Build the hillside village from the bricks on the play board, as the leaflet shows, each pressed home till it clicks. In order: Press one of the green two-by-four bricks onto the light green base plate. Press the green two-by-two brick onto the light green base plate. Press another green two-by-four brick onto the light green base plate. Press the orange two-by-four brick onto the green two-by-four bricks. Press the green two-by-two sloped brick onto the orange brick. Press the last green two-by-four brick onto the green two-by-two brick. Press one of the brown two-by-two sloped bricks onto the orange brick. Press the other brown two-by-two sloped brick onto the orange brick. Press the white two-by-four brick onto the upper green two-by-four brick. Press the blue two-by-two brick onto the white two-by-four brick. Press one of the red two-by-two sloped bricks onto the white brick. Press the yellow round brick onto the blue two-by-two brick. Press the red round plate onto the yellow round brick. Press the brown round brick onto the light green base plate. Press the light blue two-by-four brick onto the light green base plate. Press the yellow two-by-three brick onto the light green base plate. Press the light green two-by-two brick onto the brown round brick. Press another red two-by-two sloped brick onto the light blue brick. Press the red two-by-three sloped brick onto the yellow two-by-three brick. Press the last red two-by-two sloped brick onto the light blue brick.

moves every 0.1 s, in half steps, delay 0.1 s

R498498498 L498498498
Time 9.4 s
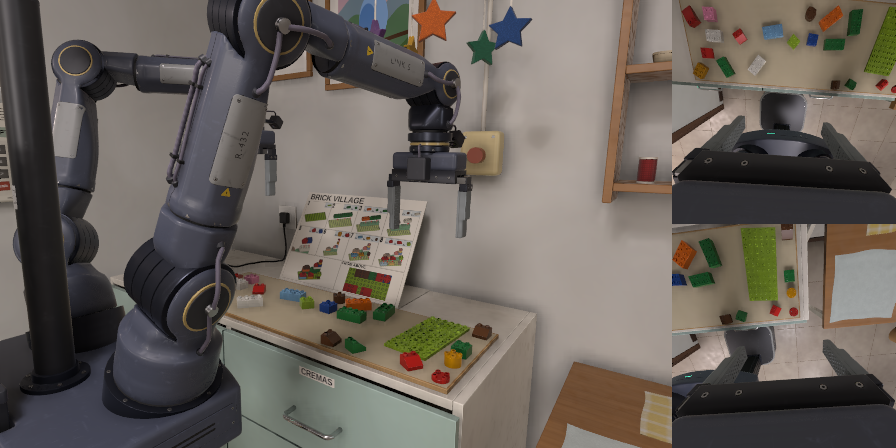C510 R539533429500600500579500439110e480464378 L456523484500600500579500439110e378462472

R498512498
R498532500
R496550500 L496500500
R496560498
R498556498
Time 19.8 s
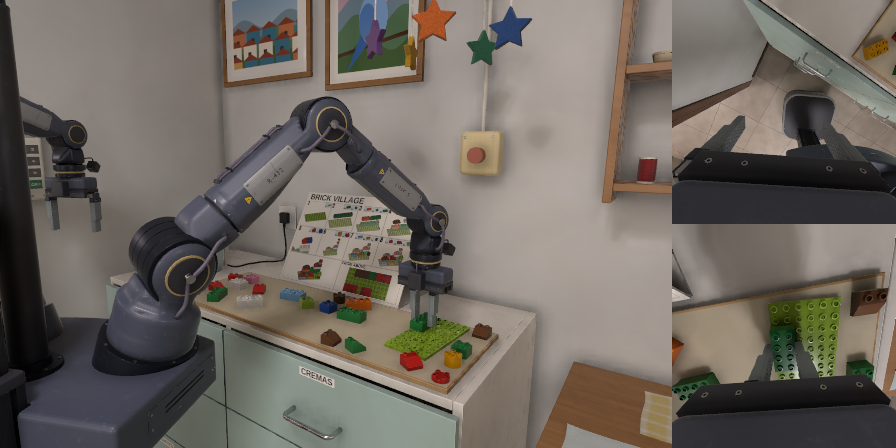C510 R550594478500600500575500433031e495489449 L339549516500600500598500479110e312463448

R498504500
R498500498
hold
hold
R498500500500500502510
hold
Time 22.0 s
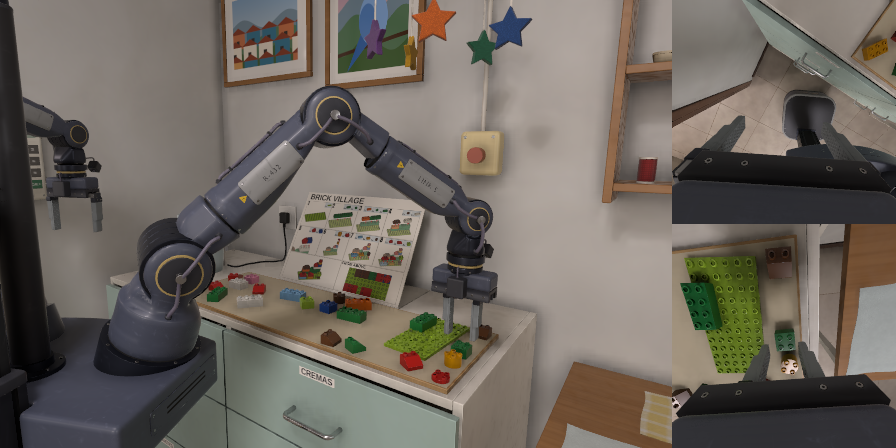C510 R562588448500600500579501439041e498486435 L340549516500600500598500479110e312463448

R500516498498498500500
R502532498498496498500
R502536498500498498500
R500528498
R498514498
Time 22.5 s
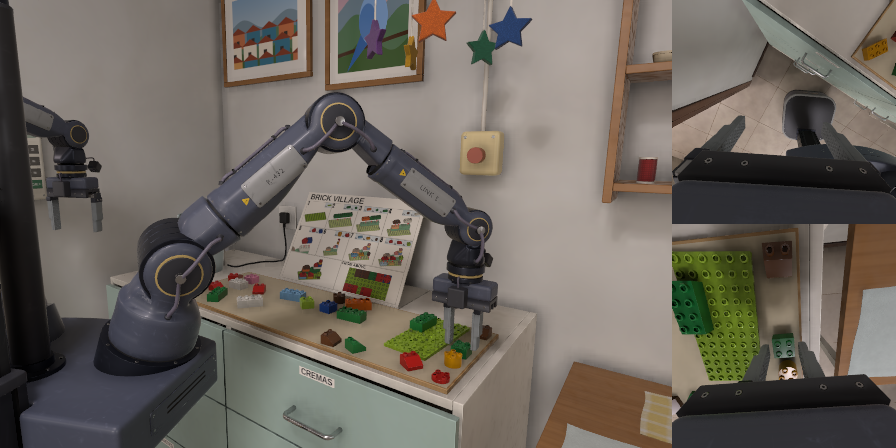C510 R563593448500600499580500440041e500489436 L340549516500600500598500479110e312463448

hold
hold
R498498500500500500460
hold
R498498498
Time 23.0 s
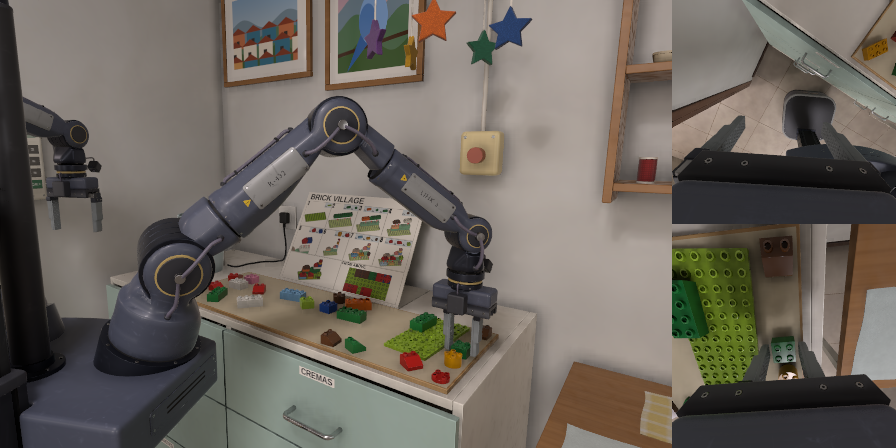C510 R563596448500600500580500440041e501490436 L340549516500600500598500479110e312463448

hold
hold
hold
R498494500
R497478512
R494460530500502500500
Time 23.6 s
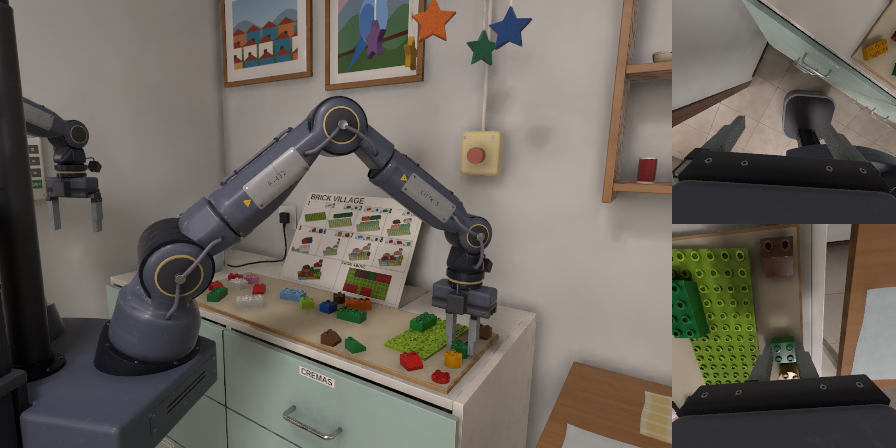C510 R563595449500600500580500440031e501490437 L340549516500600500598500479110e312463448

R490458561500504500500
R486466585500506500500
R485472601500506500500
R485478599500506500500
R485486595502506500500
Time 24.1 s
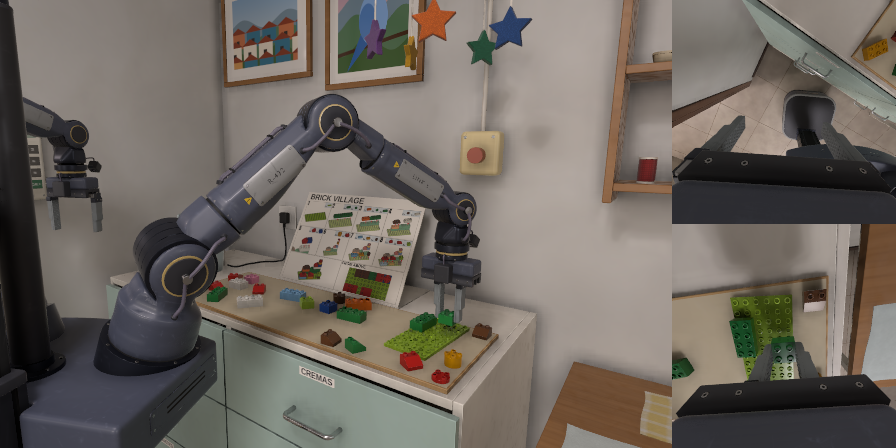C510 R561586469500600499577500436031e497488443 L340549516500600500598500479110e312463448

R486496587
R489506565502502500500
R493512541500502500500
R495508520500502500500
hold
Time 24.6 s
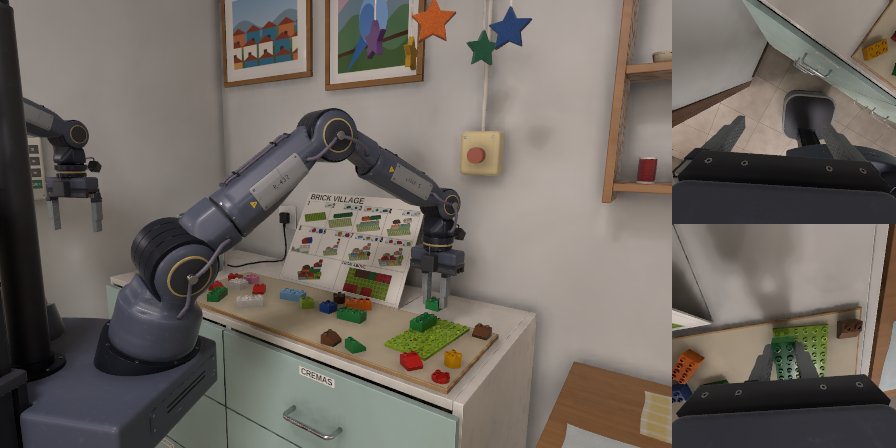C510 R558587487500600499575500434031e497493453 L340549516500600500598500479110e312463448

hold
hold
R500514500
R502528500
R500526498
R498516496
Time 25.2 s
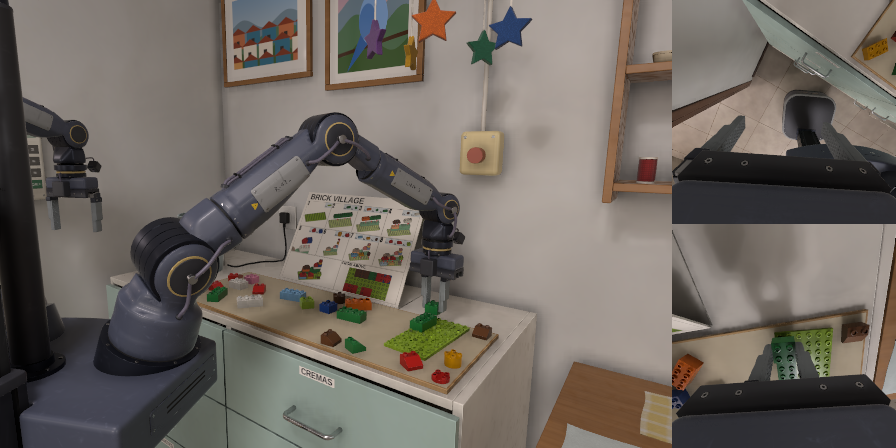C510 R558590488500600500575500434031e498495454 L340549516500600500598500479110e312463448

R496510496
R498508498
hold
R498500498
hold
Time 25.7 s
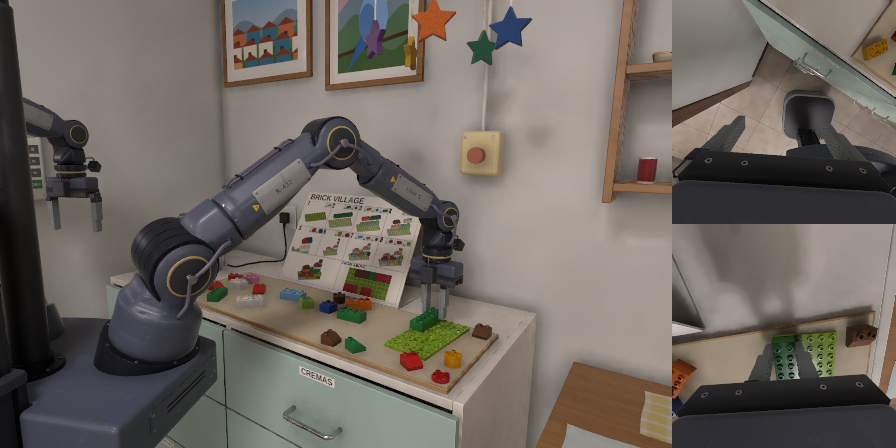C510 R558593488500600500575500434031e498496454 L340549516500600500598500479110e312463448

hold
R498514498
R498526498
R498522498
hold
R498512498
R498502498
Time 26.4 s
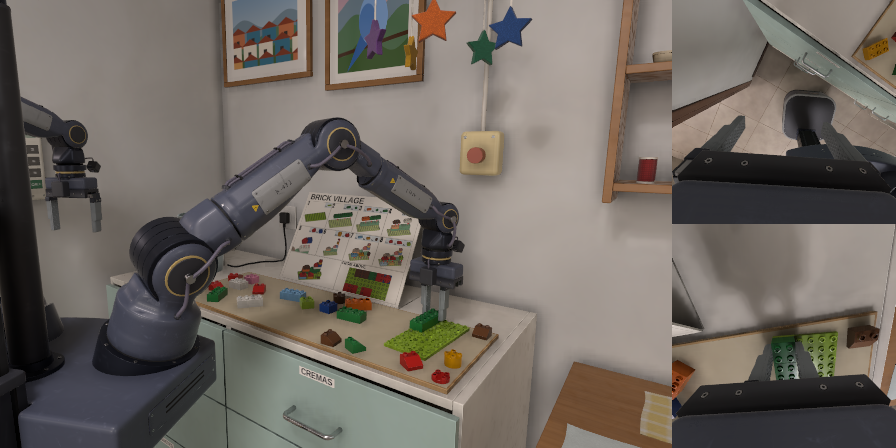C510 R558594488500600500575500434031e499497455 L340549516500600500598500479110e312463448

R498500498
hold
hold
R498500498500500500510
hold
hold
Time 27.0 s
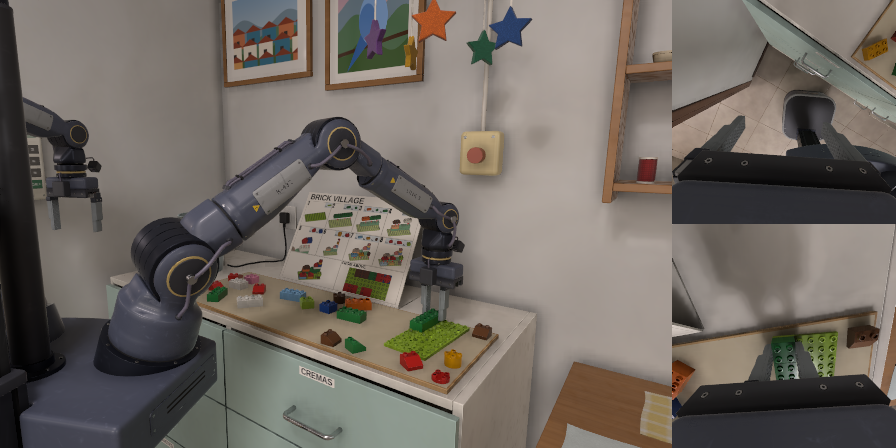C510 R558594488500600500575500434031e499496454 L340549516500600500598500479110e312463448

hold
R498492498
R496464498500504500500
R488438499500510500500
R458442503502532500500
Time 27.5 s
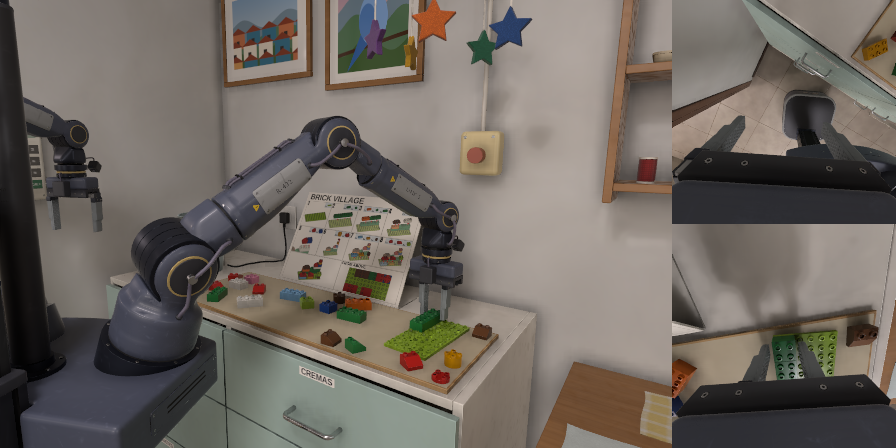C510 R558592488500600500574500433041e498495454 L340549516500600500598500479110e312463448

R428464507500556500500
R416482508500570500500
R416490506500570500500
R416496506500570500500
R416500506500570500500
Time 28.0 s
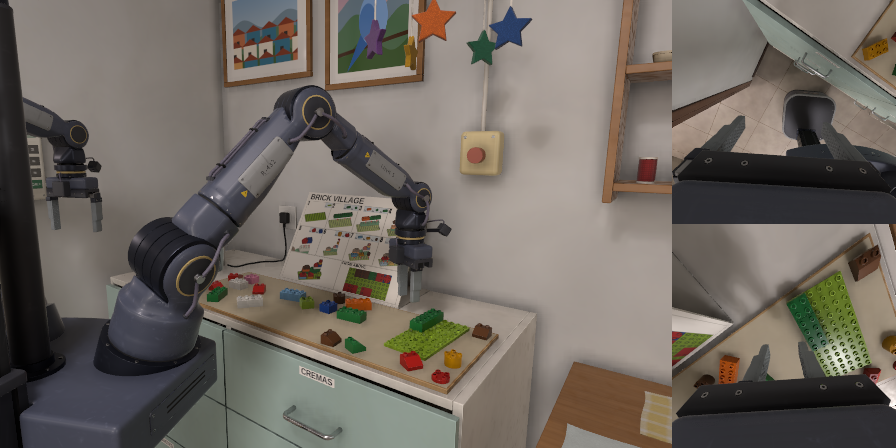C510 R541583489500600500534500406041e486482453 L340549516500600500598500479110e312463448

R416502506500570502500
R416506506500570502500
R424510507500566500500
R432514505500560500500e457488517
R446516504500546500500
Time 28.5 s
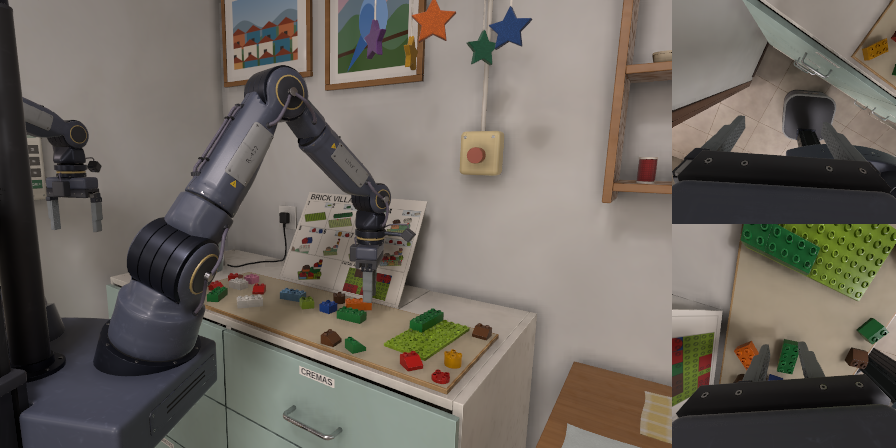C510 R519585492500600500470500405041e473475454 L340549516500600500598500479110e312463448

R460518503500532500500
R480510499500516502500
hold
R500498498500500500500
hold
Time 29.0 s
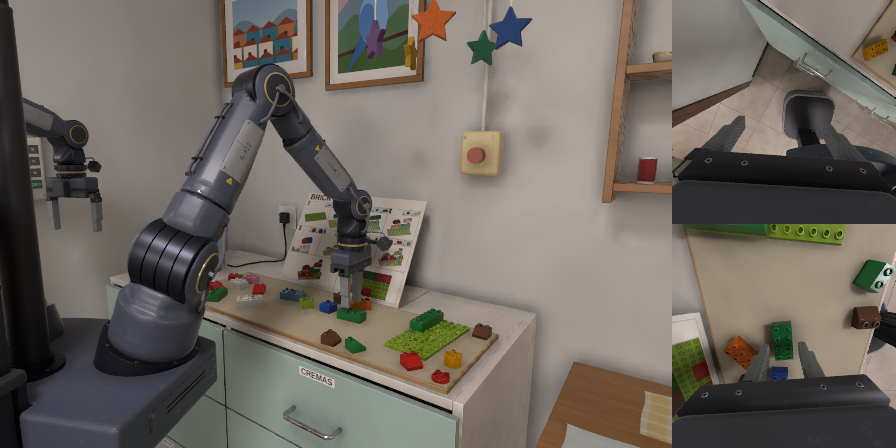C510 R511588492500600500447500415041e468474457 L340549516500600500598500479110e312463448

hold
R500518500
R500534500
R500536500
R500528498
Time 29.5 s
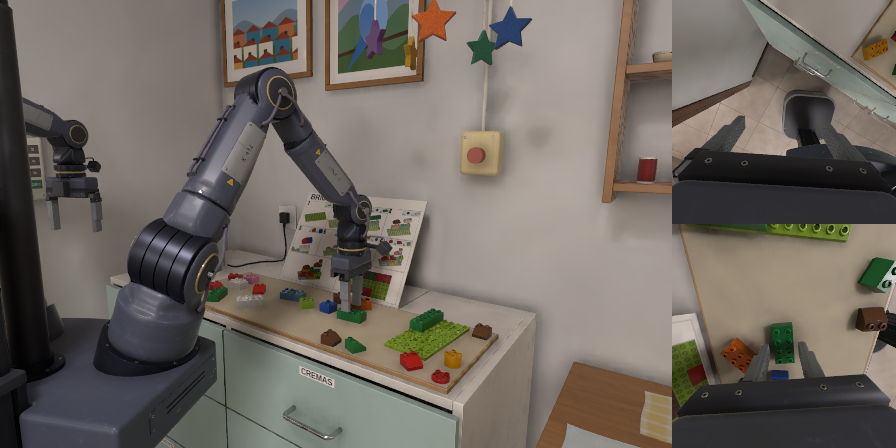C510 R511592493500600500447500415041e469476459 L340549516500600500598500479110e312463448

R498514498
R498504498
hold
hold
R500498498500500500460
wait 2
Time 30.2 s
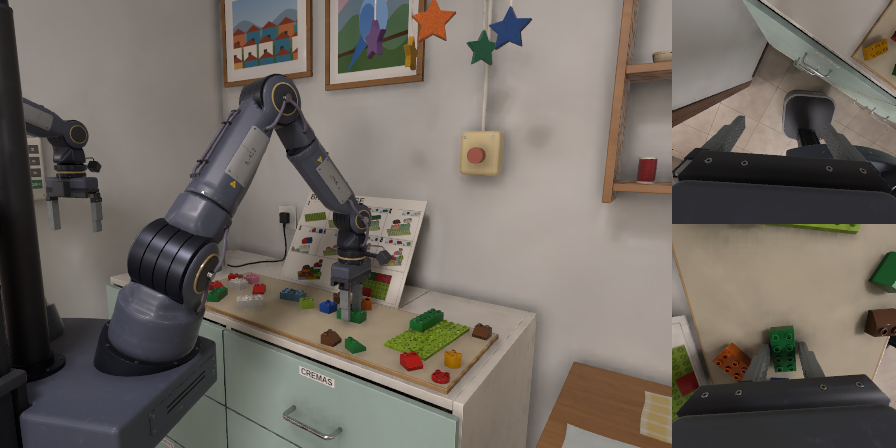C510 R511596493500600500447500415041e470478461 L340549516500600500598500479110e311463448

hold
hold
hold
R500496498500498500500
R507480491500488500500
R517462483500476500500
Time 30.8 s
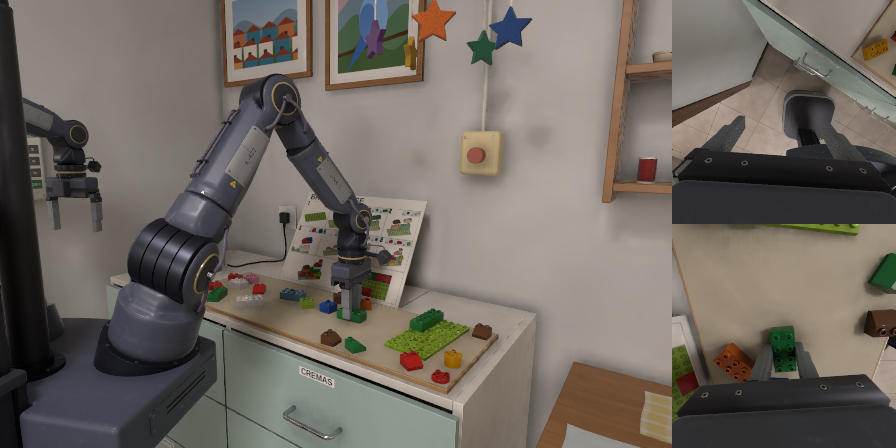C510 R511595493500600500449500414031e470477461 L340549516500600500598500479110e312463448

R530462470500458500500
R541470461500442500500
R549478456500434500500
R547482455500434500500
R547484455500434500500
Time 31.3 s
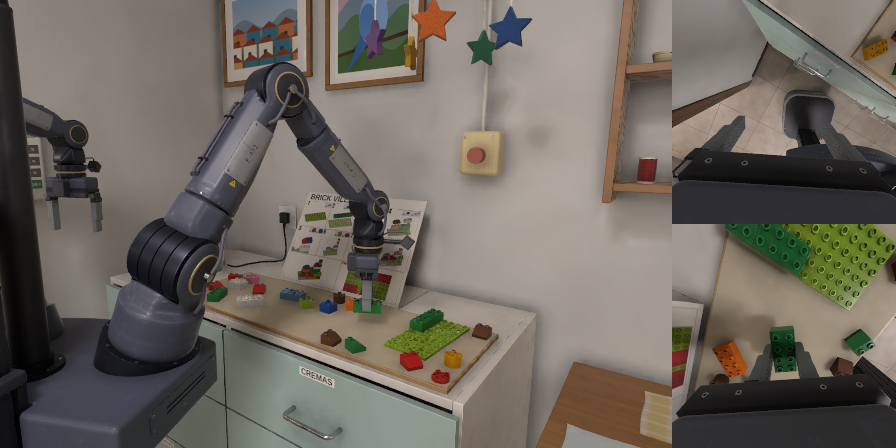C510 R521587484500600500494500400031e475474451 L340549516500600500598500479110e312463448

R545484455500434500500
R545488455500434500500
R547490456500434500500
R545498459500438500500
R539504463500442500500
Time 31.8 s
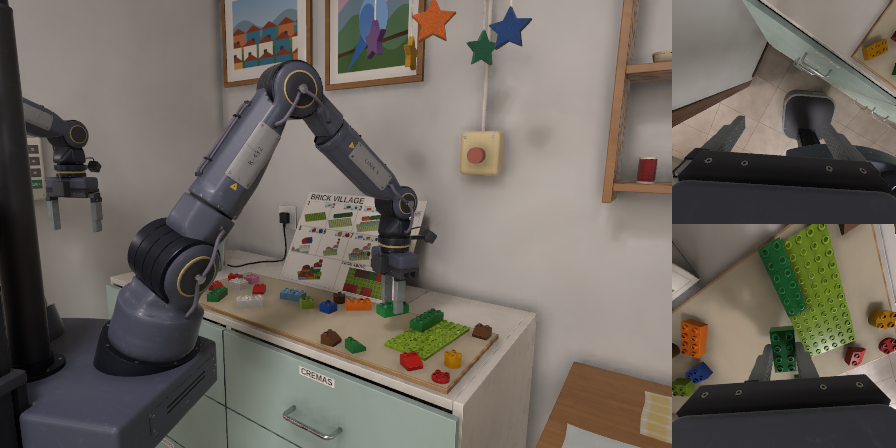C510 R534584472500600500552500415031e482475442 L340549516500600500598500479110e312463448

R528512470500456500500
R519514479500472498500
R509510489500486498500
hold
hold
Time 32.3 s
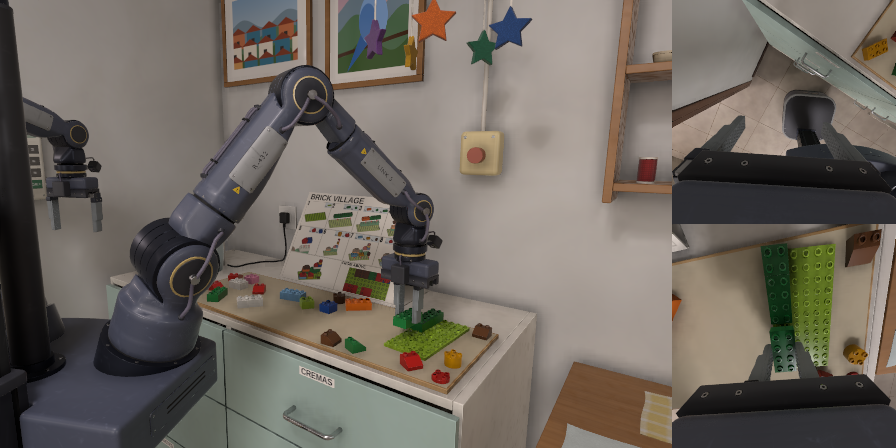C510 R540587466500600500575500434031e486477440 L340549516500600500598500479110e312463448

hold
R498512498
R496526496
R498526498
R500518500
R500510502
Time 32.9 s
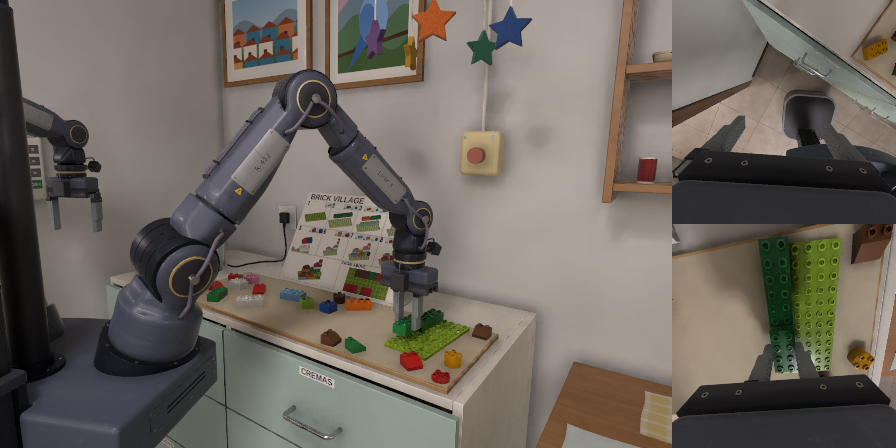C510 R539591466500600500575500434031e488479441 L340549516500600500598500479110e312463448

R498506500
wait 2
R498500498
hold
R498502498
R498516498
R498530498
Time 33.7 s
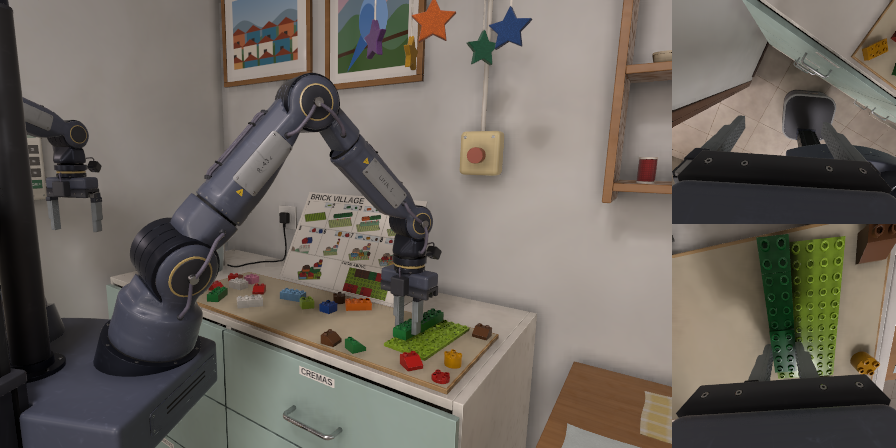C510 R540593467500600500575500433031e489480442 L340549516500600500598500479110e312463448

R498532498
R498524498500500502500
R498512498
R498502498
R498500498
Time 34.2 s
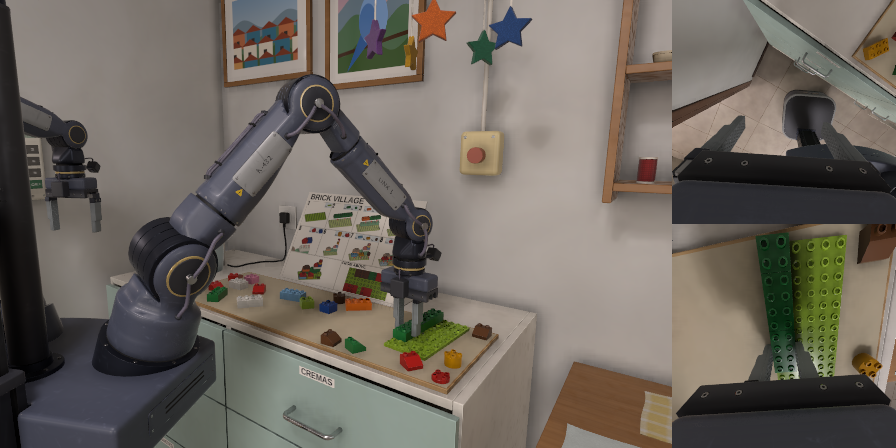C510 R540594467501600500575500433031e489481442 L340550516500600500598500479110e312463448

hold
hold
R498498498500500502510
hold
hold
hold
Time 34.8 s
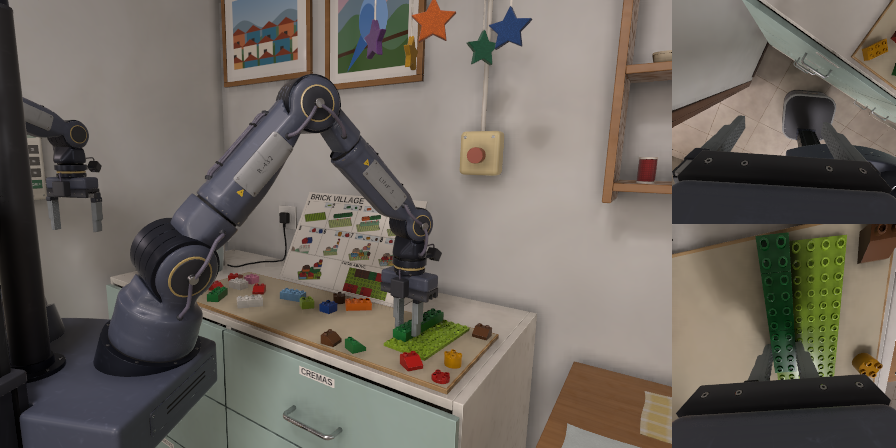C510 R540594467500600500575500433037e489480442 L340549516500600500598500479110e312463448

R498494498
R496472502500502500500
R491448513500506500500
R475450544500522500500
R457468575500538500500
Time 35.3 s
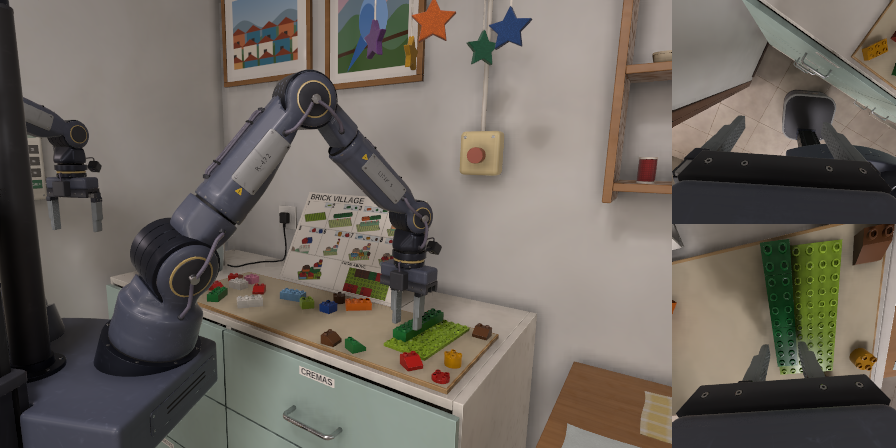C510 R539589468500600500573500432041e487478441 L340549516500600500598500479110e312463448

R447484592500548500500
R447490592500548500500
R445496594500548500500
R447500594500548500500
R450506588500546500500
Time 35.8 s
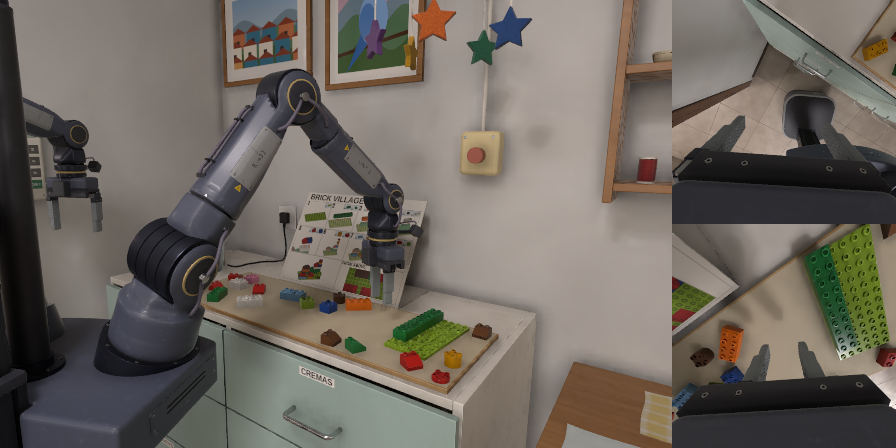C510 R526584491500600500541500409041e479477451 L340549516500600500598500479110e312463448

R455510577500542500500
R464514559500532500500
R477516538502520500500
R489510515502510500500
hold
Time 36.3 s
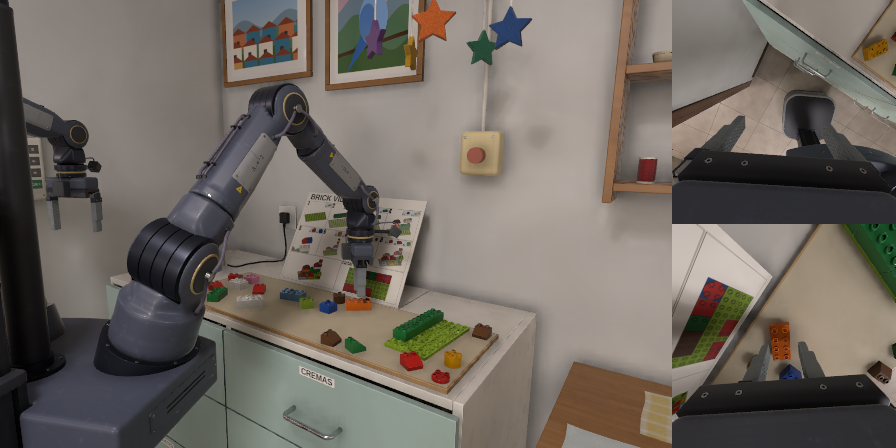C510 R516587510500600500509500400041e474481464 L340549516500600500598500479110e311463448

hold
hold
R500516498
R500534498500498500500
R500536498
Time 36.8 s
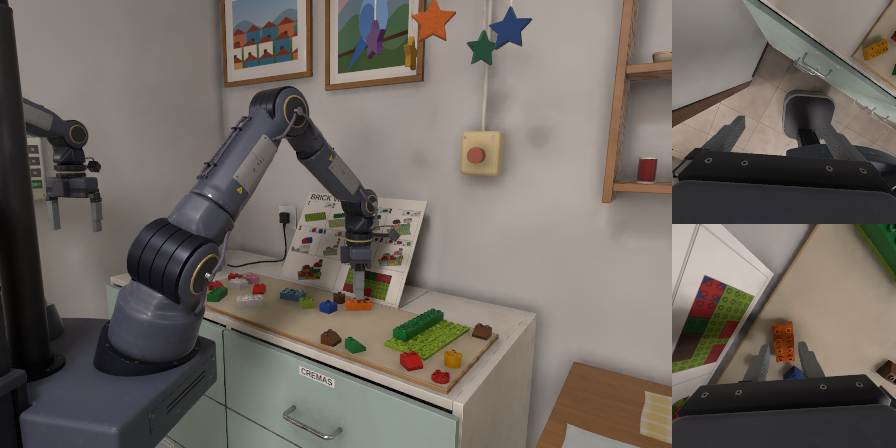C510 R516590510500600500507500400041e474482465 L340549516500600500598500479110e311463448

R498528498
R498514498
hold
hold
R500498498500500500460
hold
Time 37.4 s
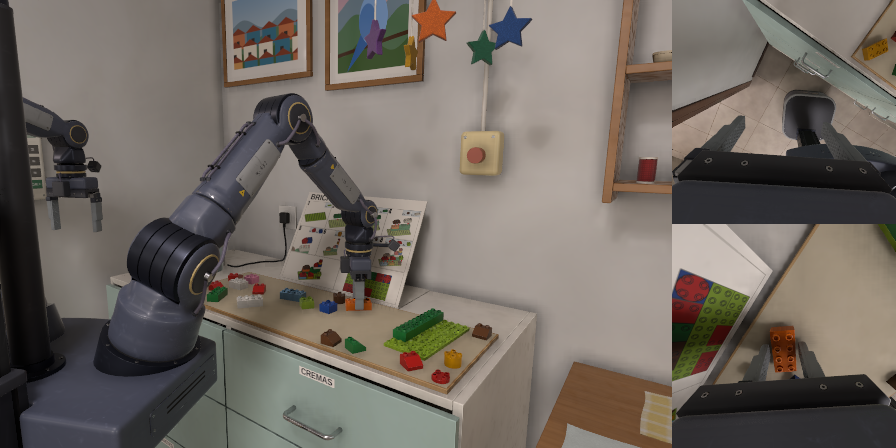C510 R516596510500600500508500400041e476485467 L340549516500600500598500479110e311463448

hold
hold
R500494494
R509476481500490500500
R521458460500480500500
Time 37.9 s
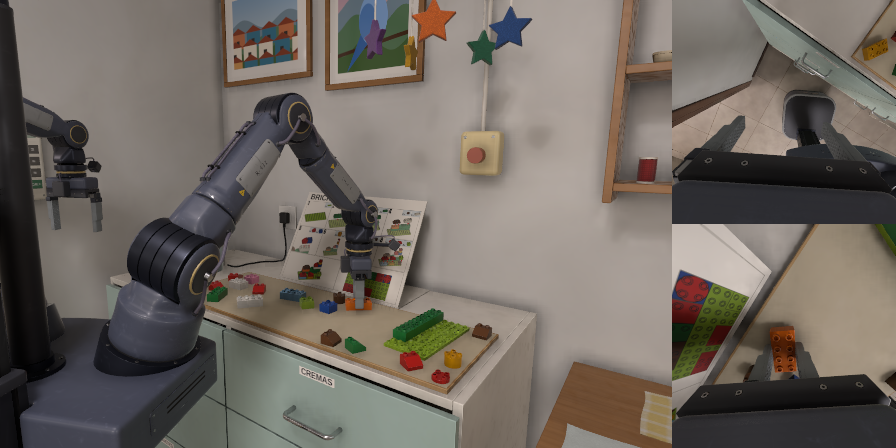C510 R516595510500600500509500400031e476485467 L340549516500600500598500479110e311463448

R539456429500464500500
R553464402500452500500
R560472389500446500500
R560478387500444500500
R556484394500446500500
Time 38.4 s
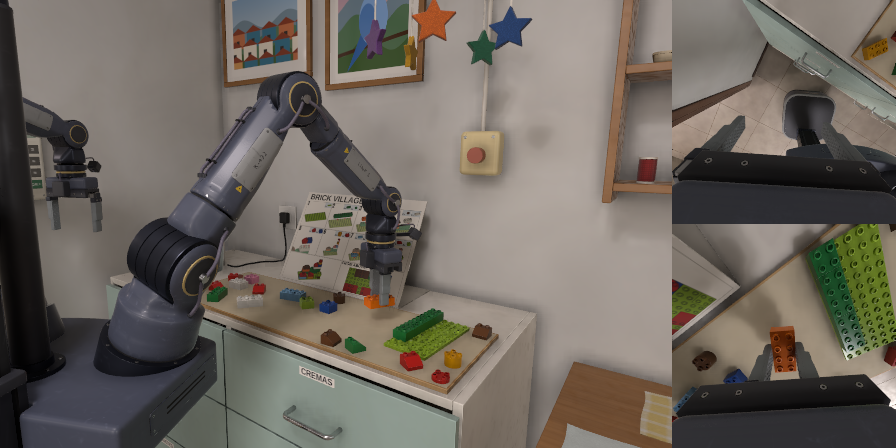C510 R529585487500600500547500412031e480477451 L340549516500600500598500479110e311463448

R549490404500452500500
R541498425500462500500
R528506446500474500500
R514506473
R503500492500496498500
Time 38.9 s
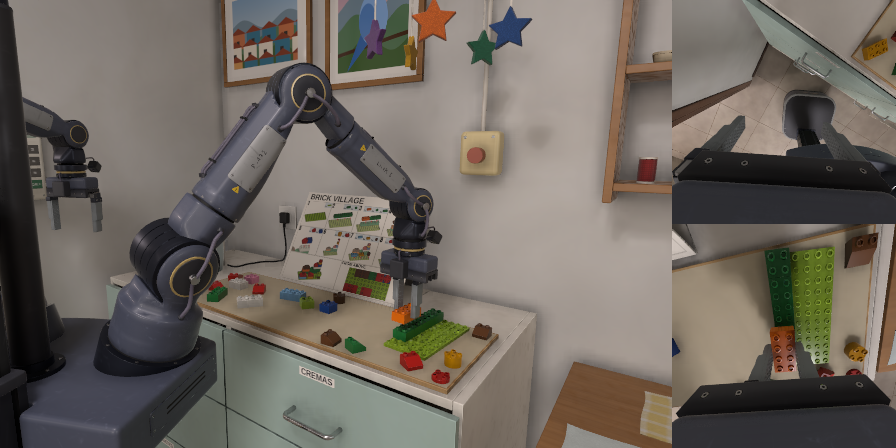C510 R539585467499600500574501433031e486476439 L340549516500600500598500479110e312463448

hold
hold
R498510498
R498520500500498500500
R498518500
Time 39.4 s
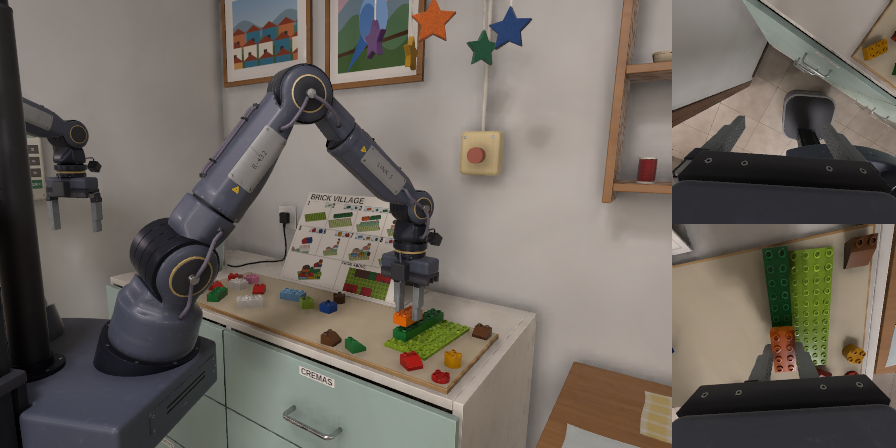C510 R540586467500600500575500434031e486477439 L340549516500600500598500479110e312463448

R498508500500500500500
R498502498
hold
hold
R498516498
R498530498
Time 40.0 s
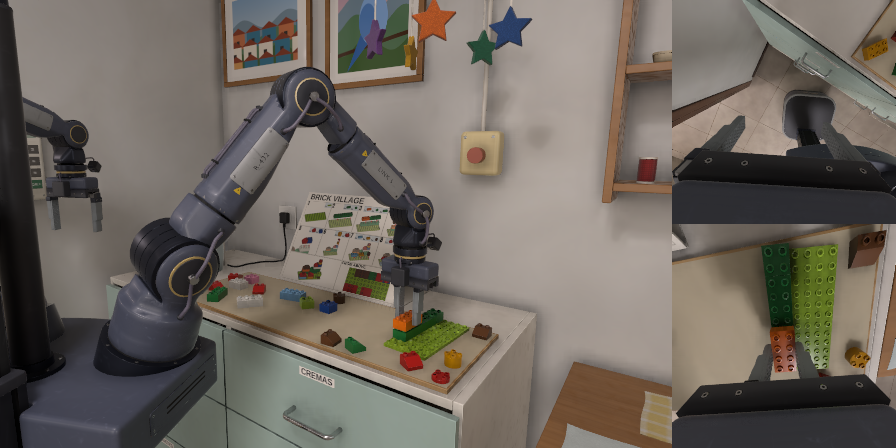C510 R540588467500600500575500434031e487478440 L340549516500600500598500479110e312463448

R498532498
R498524498
R498514498
R498502498
R498500498
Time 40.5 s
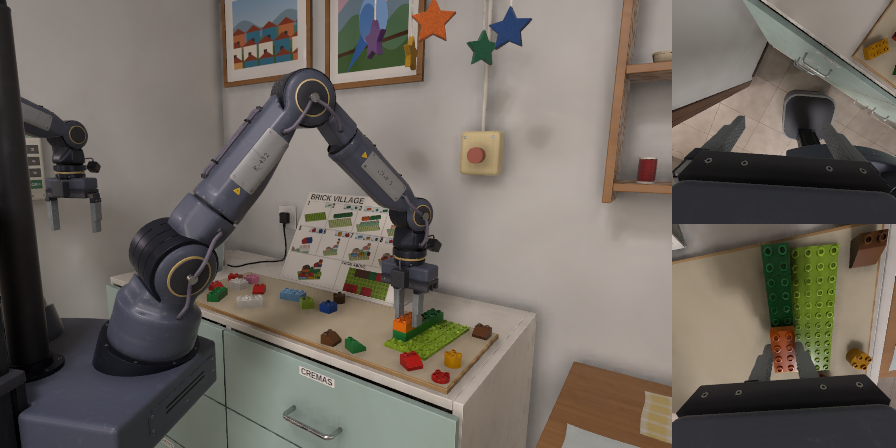C510 R540589467501600500575500434031e488478440 L340550516500600500598500479110e312463448

hold
hold
hold
R498500498498500502510
hold
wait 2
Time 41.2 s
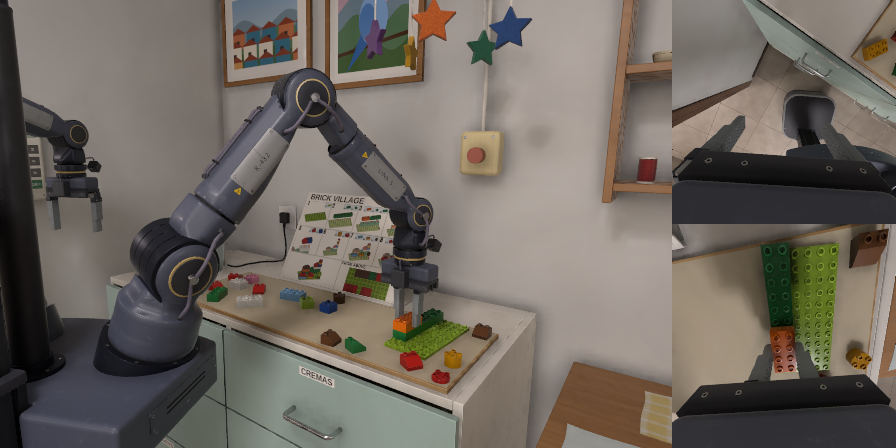C510 R540589467500600500575500434031e487478440 L340549516500600500598500479110e312463448

hold
R498498498500500500500
R496480496
R489450493500502500500
R463448481500512500500
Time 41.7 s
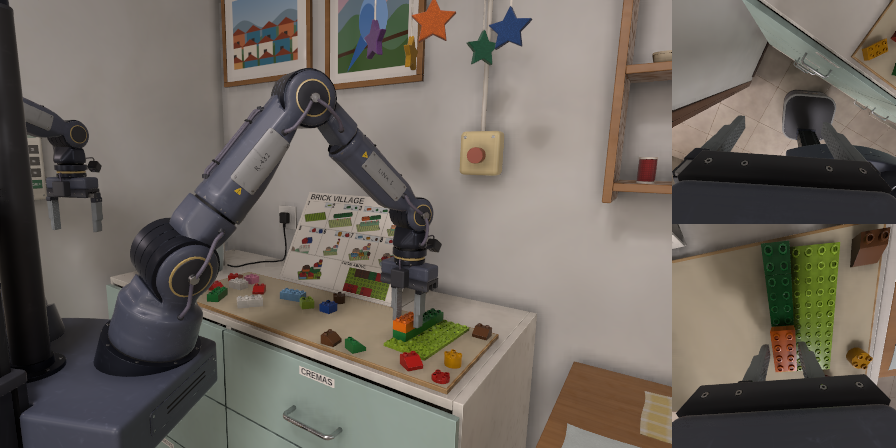C510 R539588467500600500575500434041e487478440 L340549516500600500598500479110e312463448

R423472461500526500500
R398502453500534500500
R400520453500534500500
R417528460500528500500
R442526470500520500500
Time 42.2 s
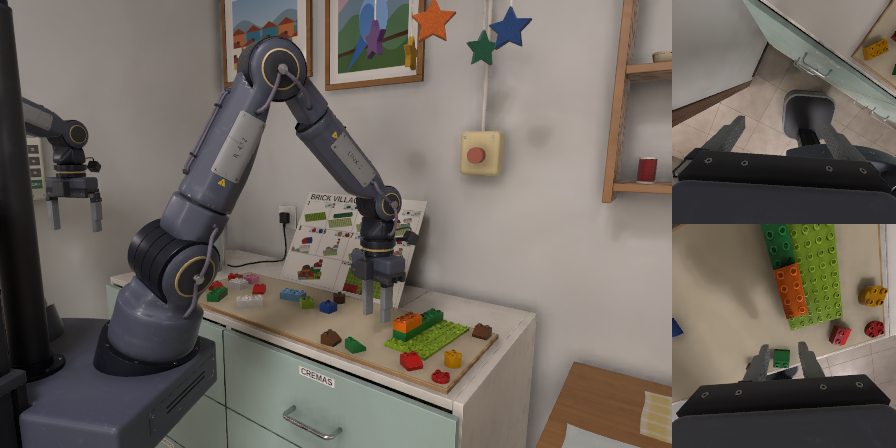C510 R520584458500600500558500419041e475468428 L340549516500600500598500479110e312463448

R465518481500512502500
hold
R496500498
hold
hold
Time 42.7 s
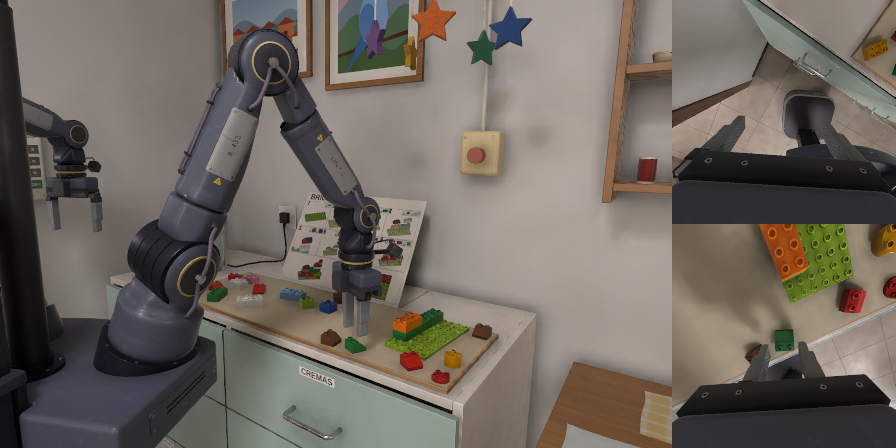C510 R511588454500600500550500413041e473467426 L340549516500600500598500479110e312463448

R500500498
R500502498
R500518498500504498500
R502534496500506498500
R502538496500506500500
R500530498
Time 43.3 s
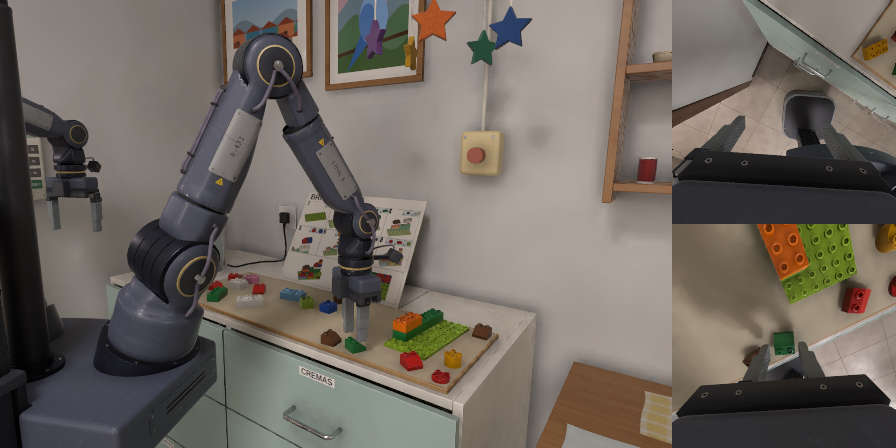C510 R512592454500600500548500412041e475468429 L340549516500600500598500479110e312463448

R498516498
hold
hold
hold
R500498498500500500460
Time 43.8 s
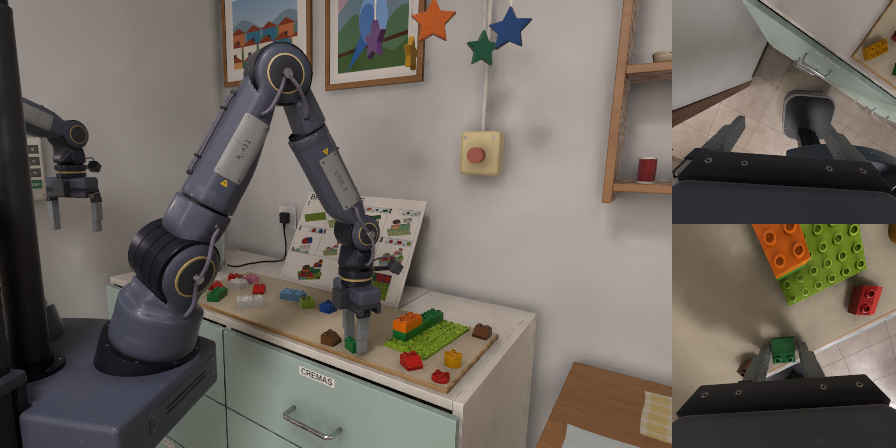C510 R512596453500600500546500411041e478470432 L340549516500600500598500479110e312463448

hold
hold
hold
hold
hold
R502488502500506500500
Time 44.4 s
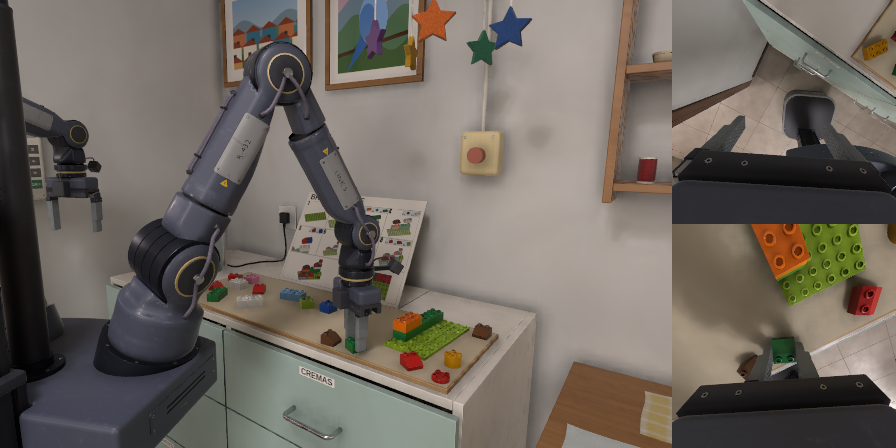C510 R512596453500600500546500411031e478470432 L340549516500600500598500479110e312463448

R506466504500518500500
R515456507500534500500
R523458512500554500500
R527466518500566500500
R532468520500570500500
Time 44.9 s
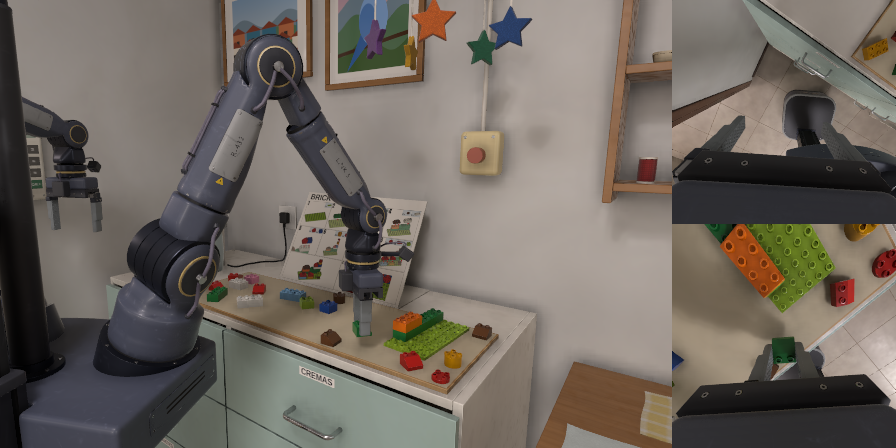C510 R516587456500600500517500401031e475468430 L340549516500600500598500479110e312463448

R531470518500570500500
R529474518502570500500
R529474518502568498500
R529474518500570498500
R529480518500568500500
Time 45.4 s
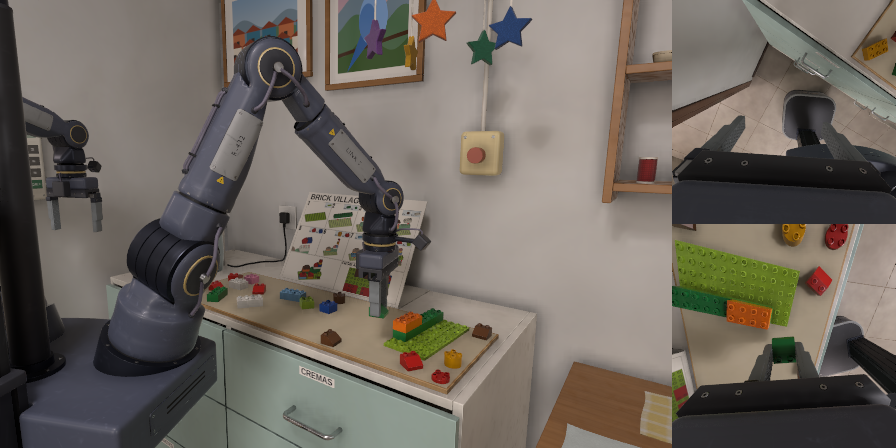C510 R524580461500600500453500412031e474468433 L340549516500600500598500479110e312463448

R531490518500570500500
R531496518500570500500
R529498518500570500500
R529500518502570500500
R529500518502570498500
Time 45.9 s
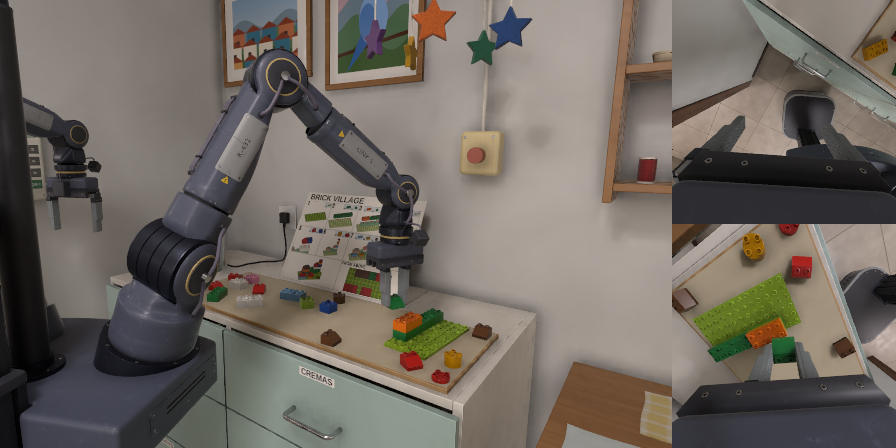C510 R533578467500600500409499458031e475471442 L340549516500600500598500479110e312463448

R529500518500568498500
R529502518500568500500
R529504518500570500500
R529504518500570500500
R529504518502566498500
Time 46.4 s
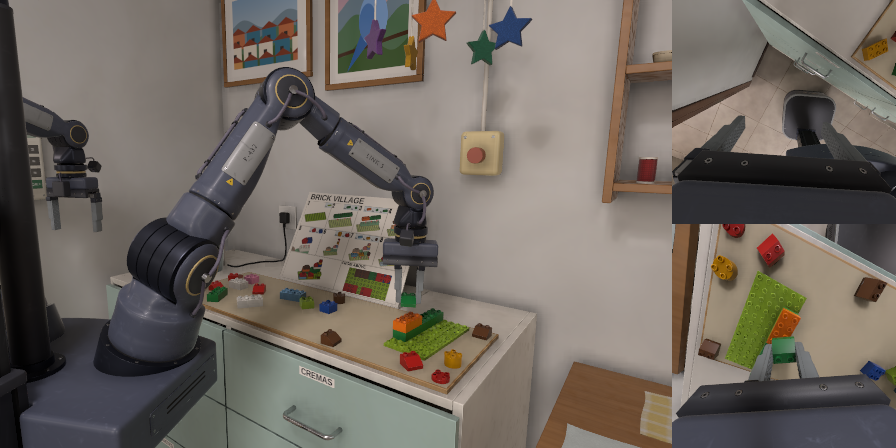C510 R541579472500600500403500523031e478477453 L340549516500600500598500479110e312463448

R527506516502562498500
R523510512500552500500
R517514509500538500500
R508512503500522500500
R502504500
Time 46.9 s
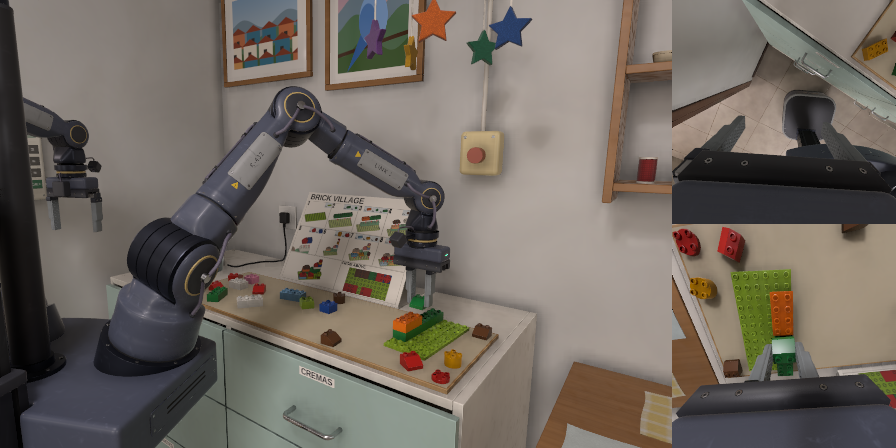C510 R548582476500600500423500564031e481484462 L340549516500600500598500479110e311463448

R500498498500502500500
R498498498
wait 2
R500514500
R502528502
R500528500
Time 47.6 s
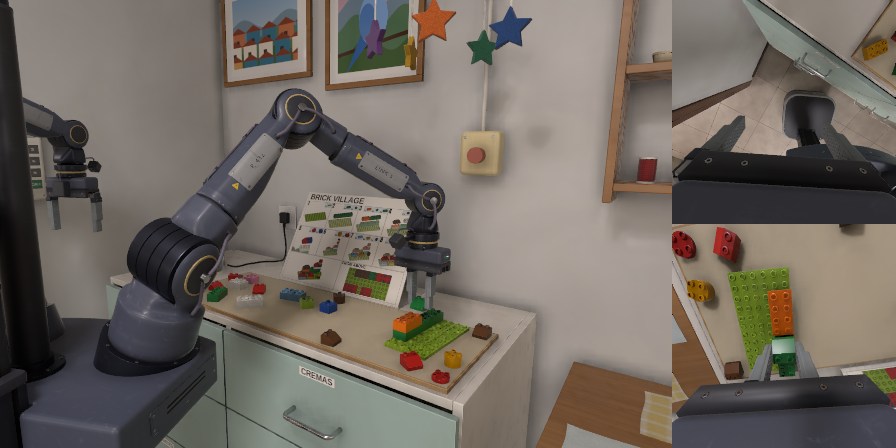C510 R548584476500600500425500566031e481485463 L340549516500600500598500479110e312463448

R498518498502502498500
R496510498
R498506498
hold
hold
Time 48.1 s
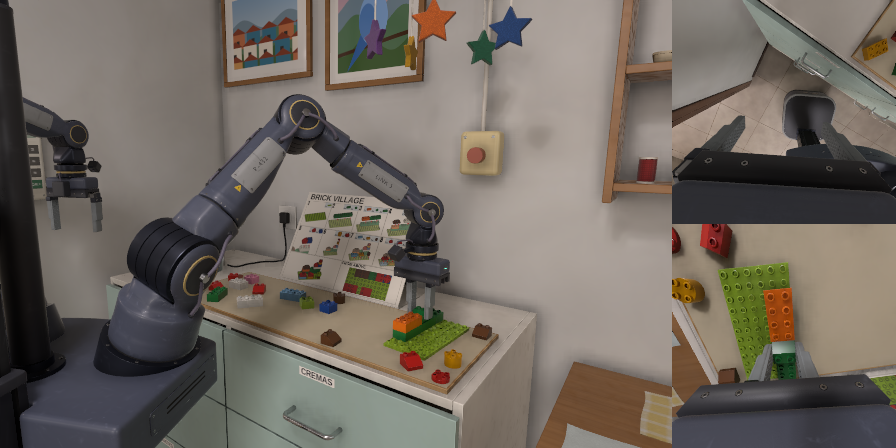C510 R548589476501600500425500567031e483487464 L340549516500600500598500479110e312463448

R498514498
R498526498
R500524498
R500520498
R498510498
